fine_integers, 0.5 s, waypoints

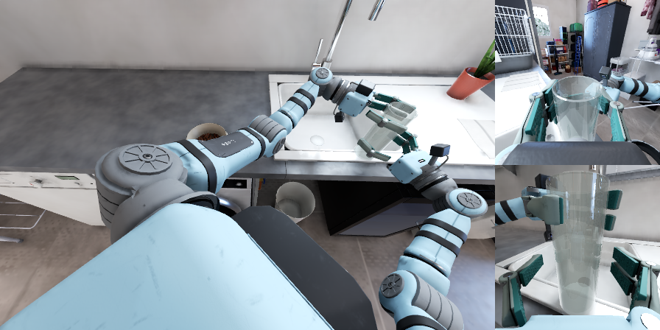R 591 46 999, 40 92 -5, 92 -40 0, 110. L 593 33 1070, 21 -97 -10, -98 -21 0, 64. Camera 69 52 1375, 38 40 -83, 73 -68 0
59133,4567,99851,-15524,-10147,-14712,10998,59254,3263,106974,14445,-11638,13056,6358

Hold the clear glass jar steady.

59180,4554,99802,-15628,-10077,-14784,7079,59208,3250,107045,14444,-11646,13059,5400
